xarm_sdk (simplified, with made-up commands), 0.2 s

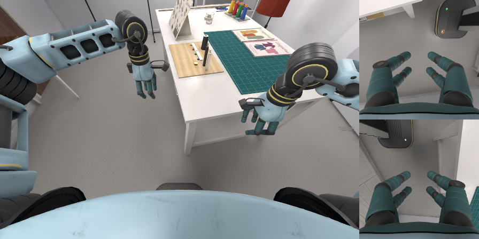R 328 -252 195, -2 0 -100, 100 1 -2, 31, tips 19 -24 131, 19 24 131, -19 23 131, -19 -24 131. L 487 124 200, -3 -1 -100, -100 1 3, 32, tips 19 24 131, 19 -24 131, -19 -24 131, -19 24 131. Base. Head 0 57. Camera 121 -2 557, 54 0 -84, 0 -100 0
right.set_servo_cartesian([328.2, -251.9, 194.8, -178.7, -0.2, 90.7])
right.set_gripper_position(238)
right.move_thumb(18.6, -24.0, 131.4)
right.move_index(18.6, 23.6, 131.1)
right.move_middle(-18.6, 23.4, 130.8)
right.move_ring(-18.6, -24.2, 130.8)
left.set_servo_cartesian([487.1, 124.0, 200.0, 178.6, -0.3, -90.8])
left.set_gripper_position(241)
left.move_thumb(18.6, 24.0, 131.2)
left.move_index(18.6, -23.8, 130.9)
left.move_middle(-18.6, -24.1, 130.9)
left.move_ring(-18.6, 23.5, 130.8)
base.move(0.0, 0.0, 0.0)
head.move(0.1, 57.3)

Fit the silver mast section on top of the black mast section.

right.set_servo_cartesian([329.3, -251.3, 194.5, -178.6, -0.1, 90.7])
right.set_gripper_position(242)
right.move_thumb(18.6, -24.2, 131.4)
right.move_index(18.6, 24.6, 130.7)
right.move_middle(-18.6, 23.7, 130.9)
right.move_ring(-18.6, -23.6, 130.8)
left.set_servo_cartesian([488.2, 124.5, 199.3, 178.6, -0.3, -90.7])
left.set_gripper_position(245)
left.move_thumb(18.6, 23.6, 131.1)
left.move_index(18.6, -23.5, 130.9)
left.move_middle(-18.6, -24.5, 130.8)
left.move_ring(-18.6, 23.2, 131.0)
base.move(23.7, 42.0, -4.5)
